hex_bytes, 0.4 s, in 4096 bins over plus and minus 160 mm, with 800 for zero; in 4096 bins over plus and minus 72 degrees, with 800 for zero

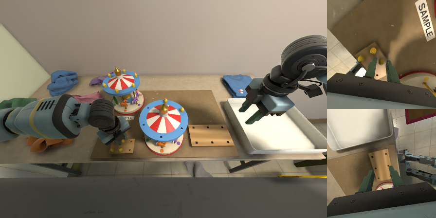R 299 321 227, 0 100 0, 1 0 -100, 43. L -193 489 204, 1 100 0, 71 0 71, 26. Base. Head 0 51. Camera 534, 0 78 62, 100 0 0

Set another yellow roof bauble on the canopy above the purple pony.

8008008008008008009CD7FD7FC83C800800800FEF800800800800800
